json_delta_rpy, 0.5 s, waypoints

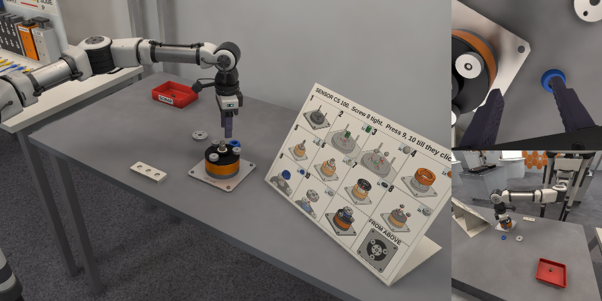R 755 -361 90, -1 0 -100, 72 69 -1, 52. Base. Camera -76 -909 693, 69 46 -57, 55 -83 0

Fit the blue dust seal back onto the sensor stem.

{"arm": {"position": {"x": 48.2, "y": 0.5, "z": -47.5}, "rotation": {"roll": 0.2, "pitch": -0.3, "yaw": 46.2}}, "base": {"forward": 0.2, "left": 0.0, "turn_left": 0.0}}
